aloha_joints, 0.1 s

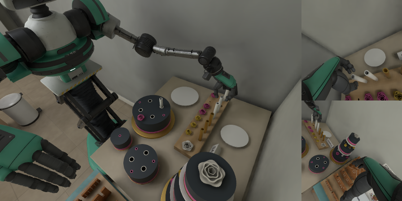R joints 62 63 -31 104 77 -84 6, 519 -294 375, 1 0 -100, 91 42 1, 96, tips 15 -12 123, 21 106 124, 4 106 125, -13 107 122, -28 104 102. L joints 58 20 -20 49 17 -64 18, 704 338 144, -1 0 -100, -96 -27 1, 30, tips 15 -24 124, 24 -68 126, 6 -70 125, -10 -40 66, -21 -39 59. Torso joints 282. Base. Camera 796 -237 678, -49 50 -71, 78 62 -11
[1.014, 0.358, -0.349, 0.855, 0.303, -1.110, 0.317, 0.31, 0.015, -0.024, 0.124, 0.024, -0.068, 0.126, 0.006, -0.070, 0.125, -0.010, -0.040, 0.066, -0.021, -0.039, 0.059, 1.086, 1.098, -0.548, 1.821, 1.346, -1.463, 0.103, 1.00, 0.015, -0.012, 0.123, 0.021, 0.106, 0.124, 0.004, 0.106, 0.125, -0.013, 0.107, 0.122, -0.028, 0.104, 0.102, 0.282, 0.000, 0.000, 0.000]

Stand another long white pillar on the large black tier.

[1.002, 0.352, -0.350, 0.839, 0.298, -1.082, 0.319, 0.23, 0.015, -0.028, 0.124, 0.024, -0.062, 0.126, 0.006, -0.066, 0.125, -0.010, -0.041, 0.065, -0.022, -0.039, 0.059, 1.085, 1.099, -0.548, 1.821, 1.347, -1.463, 0.103, 1.00, 0.015, -0.012, 0.123, 0.021, 0.106, 0.124, 0.004, 0.106, 0.125, -0.013, 0.107, 0.122, -0.028, 0.104, 0.102, 0.282, 0.000, 0.000, 0.000]
